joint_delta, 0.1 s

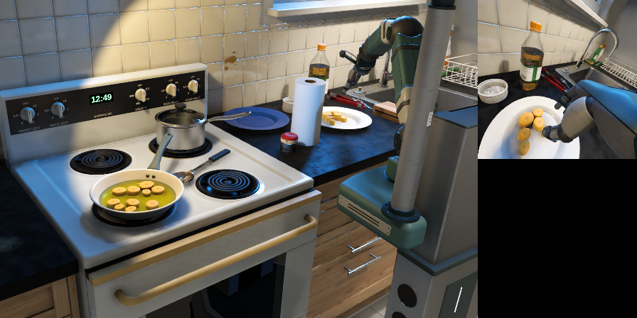R joints 32 40 77 21 34, 692 -352 149, 32 20 -93, 52 -85 -1, 26, tips 15 18 124, 16 75 125, 6 44 75. Torso joints 657. Base. Camera -722 1067 725, 76 -49 -42, -53 -85 4

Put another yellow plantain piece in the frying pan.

R514544477472501499t500500500i500499500m500500500 B500500500
